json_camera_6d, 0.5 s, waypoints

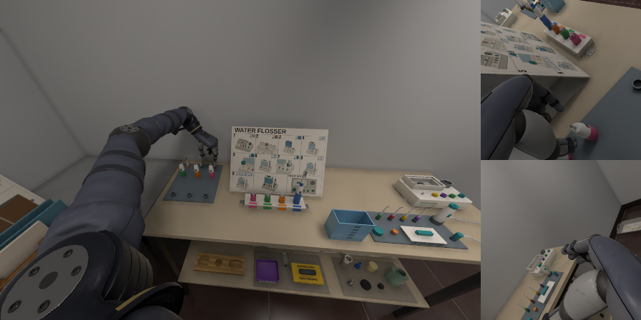R 550 299 60, -14 -40 91, 99 -11 10, 96, tips 15 -12 123, 21 106 124, 4 106 125, -13 107 122, -28 104 102. L -147 -6 765, 0 81 59, -94 -20 28, 22, tips 15 -21 125, 15 -74 125, 6 -43 74, -10 -40 66, -22 -39 60. Base. Head 36 36. Camera 567, 0 -81 -59
{"right": {"position": [0.550, 0.299, 0.060], "rotation": [-0.062, -0.912, -0.406, 0.989, -0.111, 0.099], "gripper": 0.096, "thumb": [0.015, -0.012, 0.123], "index": [0.021, 0.106, 0.124], "middle": [0.004, 0.106, 0.125], "ring": [-0.013, 0.107, 0.122], "little": [-0.028, 0.104, 0.102]}, "left": {"position": [-0.147, -0.006, 0.765], "rotation": [-0.341, 0.551, -0.762, -0.940, -0.201, 0.276], "gripper": 0.022, "thumb": [0.015, -0.021, 0.125], "index": [0.015, -0.074, 0.125], "middle": [0.006, -0.043, 0.074], "ring": [-0.010, -0.040, 0.066], "little": [-0.022, -0.039, 0.060]}, "base": [0.000, 0.000, 0.000], "head": [0.621, 0.627]}

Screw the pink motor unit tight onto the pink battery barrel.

{"right": {"position": [0.551, 0.299, 0.060], "rotation": [-0.062, -0.912, -0.406, 0.989, -0.111, 0.099], "gripper": 0.096, "thumb": [0.015, -0.012, 0.123], "index": [0.021, 0.106, 0.124], "middle": [0.004, 0.106, 0.125], "ring": [-0.013, 0.107, 0.122], "little": [-0.028, 0.104, 0.102]}, "left": {"position": [-0.147, 0.038, 0.797], "rotation": [-0.340, 0.552, -0.761, -0.940, -0.202, 0.274], "gripper": 0.022, "thumb": [0.015, -0.021, 0.125], "index": [0.015, -0.073, 0.126], "middle": [0.006, -0.043, 0.074], "ring": [-0.010, -0.040, 0.066], "little": [-0.021, -0.039, 0.060]}, "base": [0.000, 0.000, 0.000], "head": [0.620, 0.627]}
